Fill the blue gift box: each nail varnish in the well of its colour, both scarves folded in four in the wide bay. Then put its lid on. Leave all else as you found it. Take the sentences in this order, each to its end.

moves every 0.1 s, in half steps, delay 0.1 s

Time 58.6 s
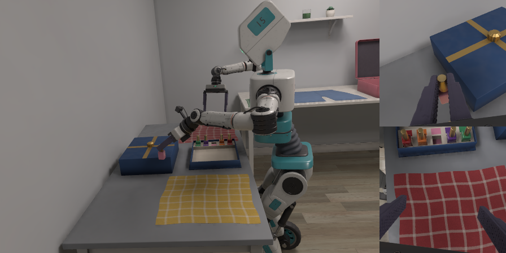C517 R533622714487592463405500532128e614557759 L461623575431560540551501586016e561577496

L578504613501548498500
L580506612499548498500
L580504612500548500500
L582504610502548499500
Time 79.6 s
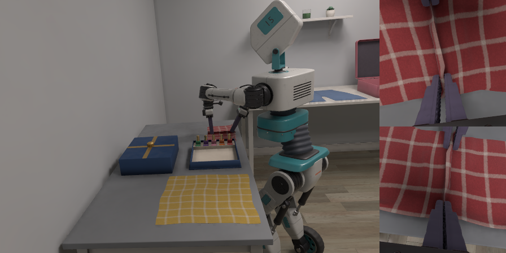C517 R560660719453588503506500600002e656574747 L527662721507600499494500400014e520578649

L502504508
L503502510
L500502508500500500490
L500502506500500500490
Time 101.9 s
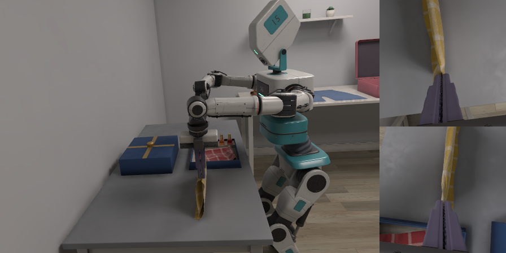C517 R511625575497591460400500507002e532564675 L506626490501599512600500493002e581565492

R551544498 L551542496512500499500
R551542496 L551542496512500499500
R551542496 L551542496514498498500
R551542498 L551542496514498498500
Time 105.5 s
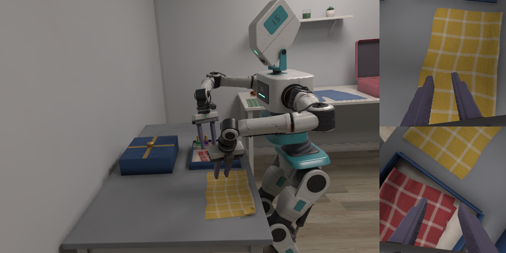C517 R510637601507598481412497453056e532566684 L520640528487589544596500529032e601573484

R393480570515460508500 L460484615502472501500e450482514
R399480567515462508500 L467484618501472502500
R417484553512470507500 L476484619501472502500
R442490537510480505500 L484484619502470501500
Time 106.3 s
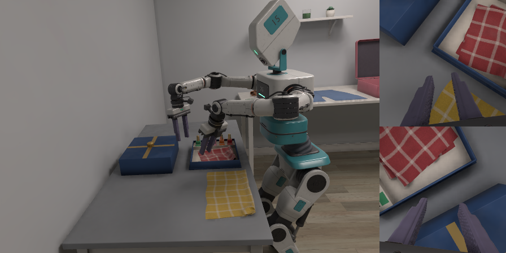C517 R482632619506600495434500425056e532565675 L509633579470589535576500565032e572561498

L498490586502478501500
L498492559502486499500
L498496530
L500498508500498500500
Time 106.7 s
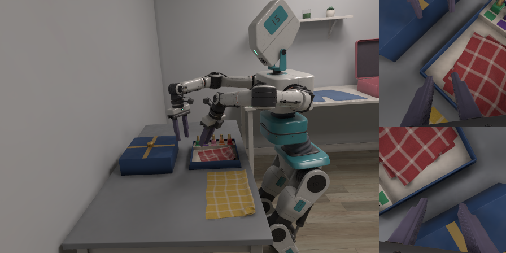C517 R482632619505600496434500425056e532565675 L509631596465588531567500575032e562558508

hold
hold
hold
hold
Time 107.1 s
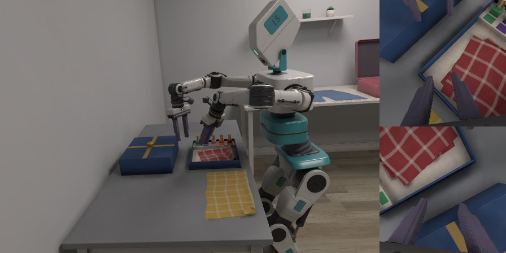C517 R482632619505600496434500425056e532565675 L509631596465588531566500575032e562558508

hold
L499502498
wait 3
B500500503
B500500511
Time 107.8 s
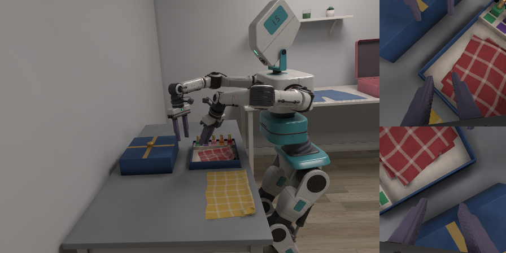C517 R482632619505600496434500425056e532565675 L509631596465588531566500575032e562558507

B500500524
R501500498 L501498498 B501500537
R501500496 B501500548
L499500498 B501500558
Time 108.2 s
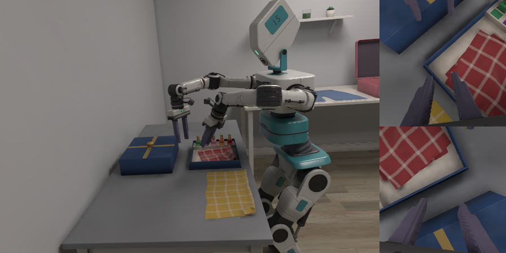C517 R483632607505600496441500420056e527565665 L511631586462588527560500580032e574558501

B501500566
B501500571
R499500498 L501500498 B501500575
B501500576
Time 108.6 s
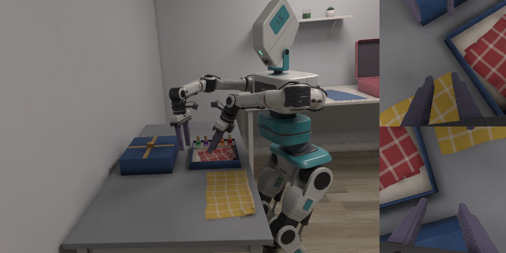C517 R488632578506600497458500409056e519565643 L520631563458588519542500591032e600558493

B501500575
L501500502500498500500 B501500572
R500500500500500500500 B501500567
L498500501500500500500 B500500559
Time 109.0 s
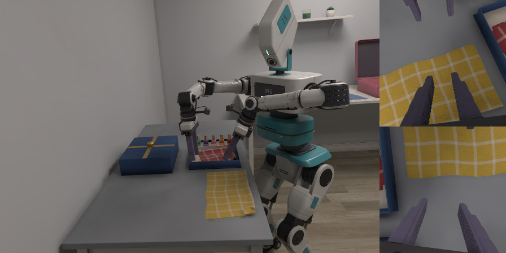C517 R500632548507600499480500402056e517566619 L535631541454588509520500598032e628558491

R498500501 B500500550
B501500539
R499500502 L499500502 B501500527
R499500502 B500500514
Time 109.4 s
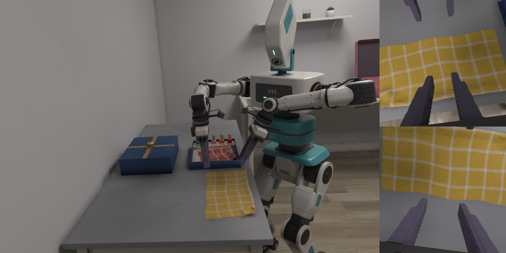C517 R512632532507600500494501400056e518566605 L547631529453588503506500600032e644558492

R497498503 L499500502
hold
hold
hold
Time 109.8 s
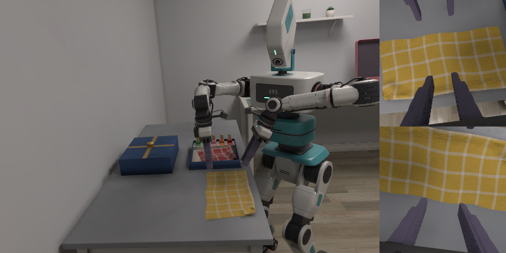C517 R512631531507600500495500400056e517565605 L548631529453588502505500600032e645558492

hold
hold
hold
R504528499 L502526499
R506556500 L502554499
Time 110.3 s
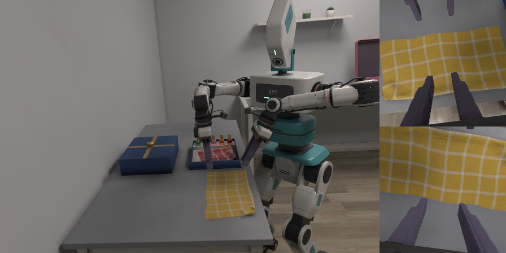C517 R513633530507600500495500400056e517566605 L548633528453588502505500600032e644559492

R508578500 L502576499
R508584500 L502582499500502500500
R510582499 L504580501e487536498
R508574500500502500500 L504572501e487532499
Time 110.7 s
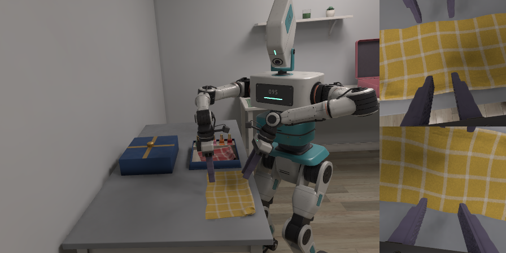C517 R515651530507600500495501400056e517575605 L549650528454589503506500600032e642567491

R506558500 L502556499
R502544501 L500544500
R500534500498500501500 L500534500
R500530500498500501460 L502530499500500500468
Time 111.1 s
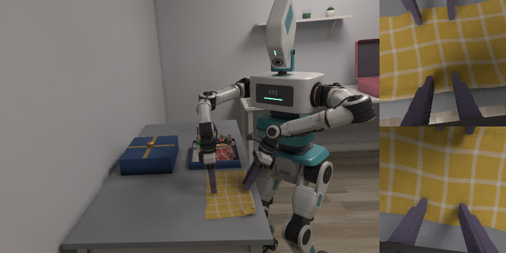C517 R516662530507600500494500400056e517581604 L549660529453588503506500600032e640573491

R500516500500500500460 L500518500
R500510500500500500490 L502508499
R500508500499500498490
R500506500499500498490 L503506495
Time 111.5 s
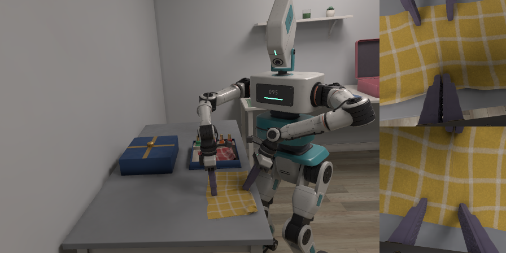C517 R516662530507600499494500400037e517581604 L549661529453588503506500600002e640574491

R500506500500500500490
R498506501502500499490
R498506501500500500490 L501504498
R498506501500500500490
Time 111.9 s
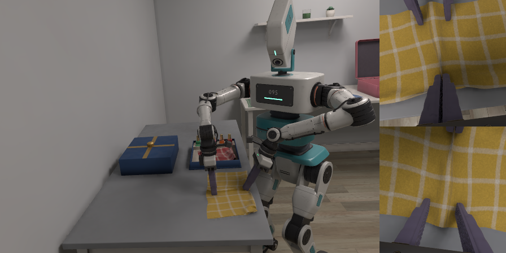C517 R515662530506600499494500400030e518581604 L549661529453588503506500600002e640574491

R499506502500500500490
R501506502501500498490
R499506502501500498490
R500506500500500500490
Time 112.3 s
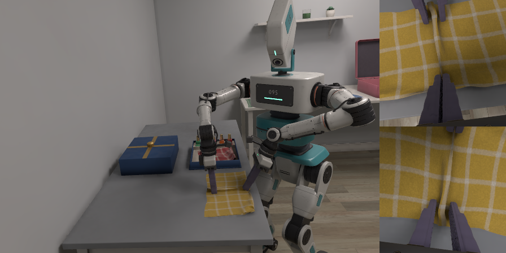C517 R515662530507600500494500400020e518582604 L549661529453588503506500600002e640574491

R500506500500500500490
R499506502500500500490
R499506502500500500495
R499506502502500499495
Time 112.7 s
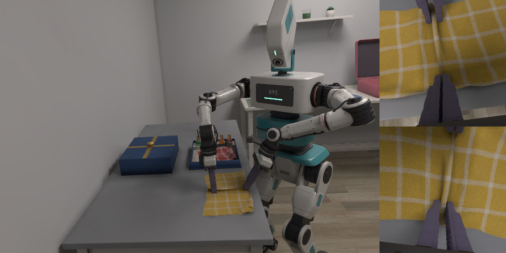C517 R516662530506600499495499400011e517581604 L549661529453588503506500600002e640574491

R499506502502500499495
hold
hold
R499500502 L501500498
R499496502 L501494498
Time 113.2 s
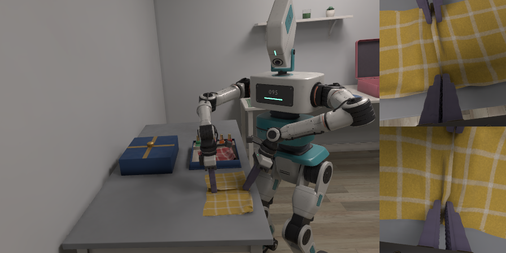C517 R516662530506600499495500400009e517581604 L549661529453588503506500600002e640574491

R498488501 L502488499
R500482500 L500482500
R500476500 L500476500
R500476500 L500476500e506480498
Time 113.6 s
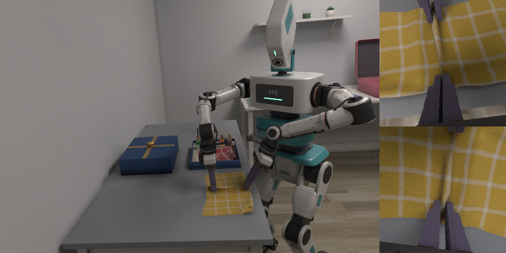C517 R516660530507600500495500400009e517580605 L549659528453588503506500600002e641572491

R500484500 L500484500
L500494500
hold
hold
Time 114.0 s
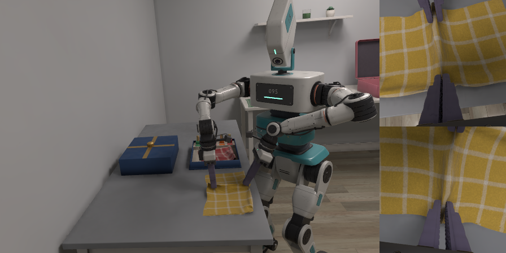C517 R515657530507600500495500400009e517578605 L549656528453588503506500600002e641570491

R500512500 L500512500
R500522500 L500522500
R500524500 L500524500
R500518500500500500515 L502518499
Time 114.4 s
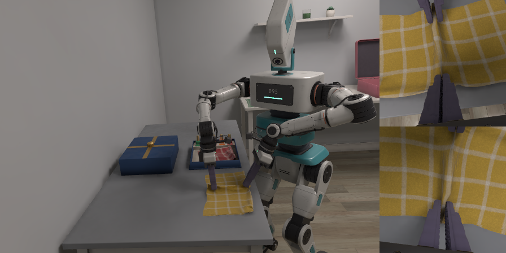C517 R515660530507600500495500400009e517580604 L549659528453588503506500600002e640572491

R500512500 L502510499
R498506499 L500504500
R499504496
R500504494
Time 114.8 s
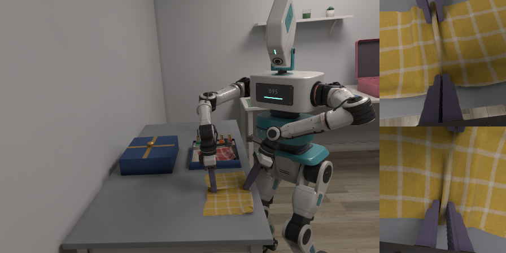C517 R515662530507600500495500400024e518581604 L549660528453588503506500600002e640573491

R502504491
R501502489500500500490
R500502494500500500490
R499500498500500500490
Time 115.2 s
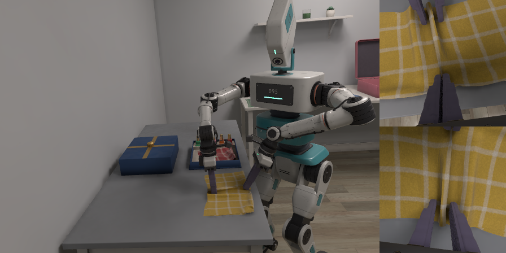C517 R515662528507600500495501400024e520582602 L549660528453588503506500600002e640573491

hold
R500498500498500501493
R500498500500500500493
R498496501500500500493
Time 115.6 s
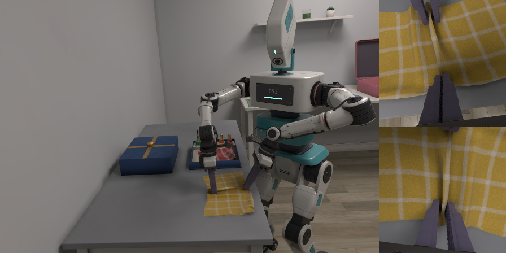C517 R515662528506600499495500400014e520581602 L549660528453588503506500600002e640573491

R500492500 L500494500
R500484500 L500486500
R500478500 L500478500
R500476500 L500476500
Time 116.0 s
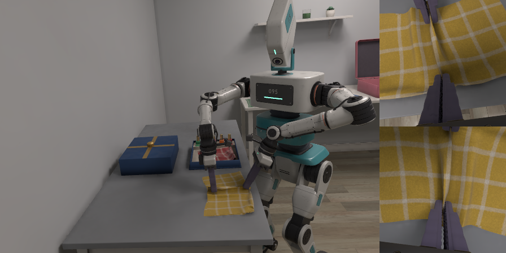C517 R515659528507600500495500400004e519580602 L549658528453588503506500600002e641572491

R500484500 L500484500
R500494500
hold
hold
hold
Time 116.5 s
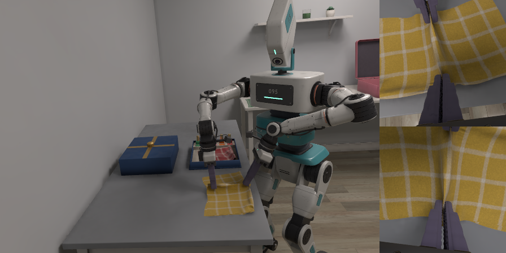C517 R515657528507600500495500400004e519578603 L549656528453588503506500600002e641571491

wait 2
R500472500 L500472500e506478500
R500442500501498502500 L500440500500498500500e511464501
R500418500499496504500 L500418500500496500500e510456505
R502412499499496504500 L500412500500496500500e510454507
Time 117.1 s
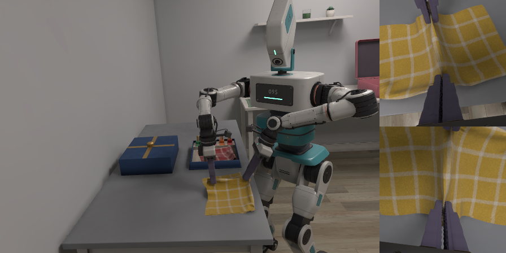C517 R515646528505600499496500400004e518573603 L549645528453588502504500600002e643564491

R500410500501498504500 L500410500500496500500
R500408500501496504500 L500408500500496500500
R502408501501496504500 L500408500499496498500
R504410505501498504500 L499408502
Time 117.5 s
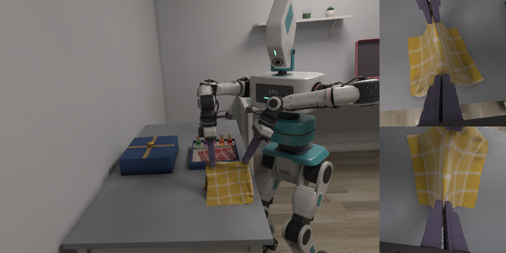C517 R516626528502600500499500400004e519563603 L549625528453588500502500600002e646555493

R507414519500506500500 L503414510501506498500e509462510
R512420534499516496500 L508422514501516498500e511468509
R518426549498524492500 L510428520499524496500
R523434558499530490500 L513434523498528494500
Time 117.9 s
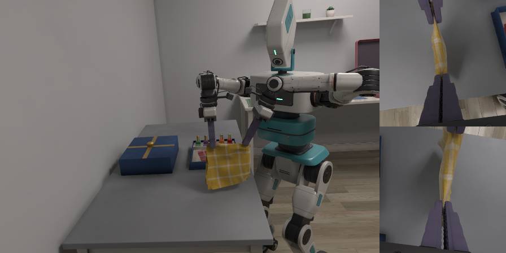C517 R518608535504600498488499401004e516553610 L550607531455589505512500599002e648549495

R525438564499532488500 L514440527498532494500
R525438564499532488500e474466568 L514444527498534494500
R528442567499534490500 L515448529499534496500
R531452572500538492500 L516452533499536496500
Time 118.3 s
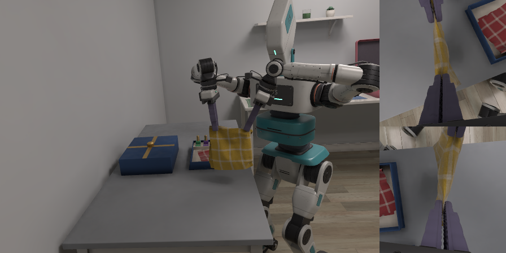C517 R523595549510599495464499407004e510546625 L553595537461591515536500593002e647546496

R536462575500540494500 L514460535499540498500
R537470577501542496500 L511470538501542498500
R539478578501542498500 L512480542501542498500
R544486579502542499500 L511486547500542500500
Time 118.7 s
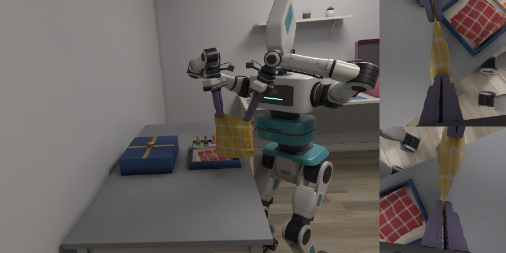C517 R531588566510599491438499422004e506542642 L556587546469591526563499578002e643545497

R546490578502544499500e500480571 L509490547500544500500e474498505
R545494577501544498500e505480569 L509494545500544500500
R547498576501546498500e507484567 L506496544500544500500
R548498574501544498500e509486562 L506498542500544500500
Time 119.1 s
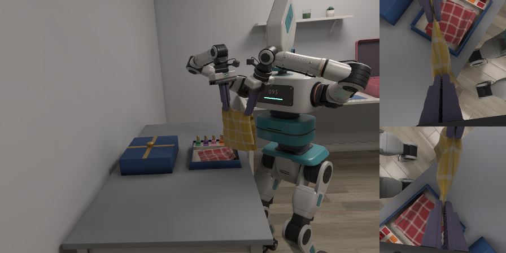C517 R541587583507599488415499447004e507538658 L558586556478591534585500553002e636545498

R541498563501538498500 L505500538500538500500
R533500549502530499500 L504500530500530500500
R518502526502516499500 L503500516500516500500
hold
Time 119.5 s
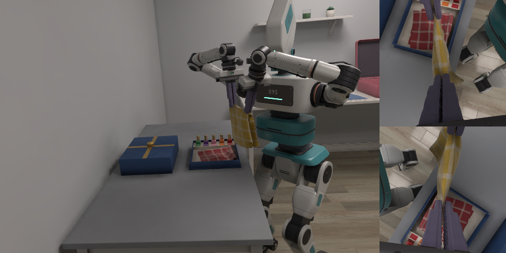C517 R548587593504599487406499466004e509536666 L559586562486591538594500533002e630546500

R500500500
hold
hold
L500500500
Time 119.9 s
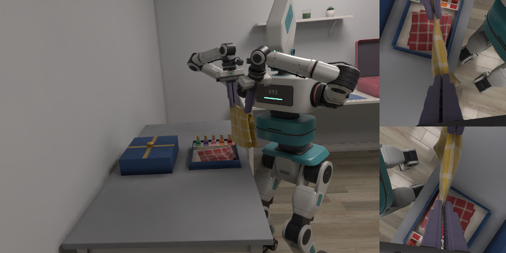C517 R548587593505599487406500466004e508536666 L559586562486591538594500534002e630546500

hold
hold
hold
L500500500500502500500
